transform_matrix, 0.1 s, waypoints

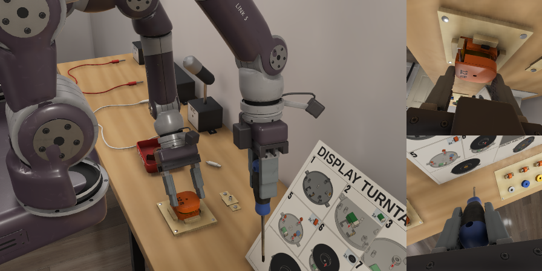R 365 -292 1120, -5 -20 -98, -33 -92 20, 33. L 379 -38 916, -10 -58 -81, 99 -17 0, 58. Base. Camera -80 -723 1589, 51 69 -52, 81 -58 1
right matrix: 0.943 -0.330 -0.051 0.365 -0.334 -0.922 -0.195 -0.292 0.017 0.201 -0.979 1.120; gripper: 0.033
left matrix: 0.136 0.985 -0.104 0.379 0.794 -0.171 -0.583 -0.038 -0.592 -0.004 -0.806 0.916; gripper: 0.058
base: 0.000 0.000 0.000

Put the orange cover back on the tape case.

right matrix: 0.943 -0.328 -0.054 0.366 -0.333 -0.924 -0.189 -0.291 0.012 0.196 -0.980 1.120; gripper: 0.001
left matrix: 0.136 0.985 -0.104 0.379 0.794 -0.171 -0.583 -0.037 -0.592 -0.003 -0.806 0.913; gripper: 0.054
